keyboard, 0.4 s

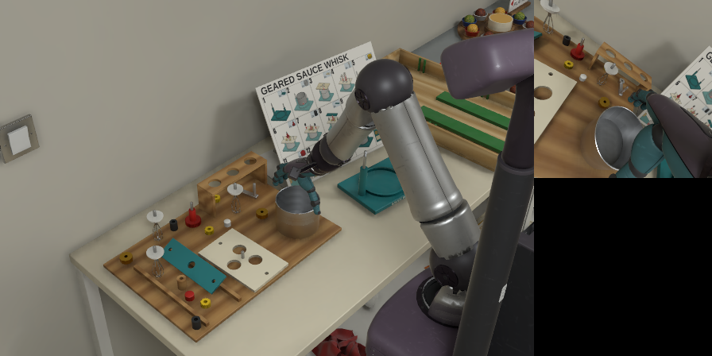R 59 1132 1364, 0 100 0, -64 0 77, 96, tips 15 -27 114, 21 120 115, 4 121 116, -13 122 112, -28 118 91. Base. Camera 1248, -1 62 79, 100 1 0

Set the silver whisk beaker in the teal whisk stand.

> d2 f24 w8
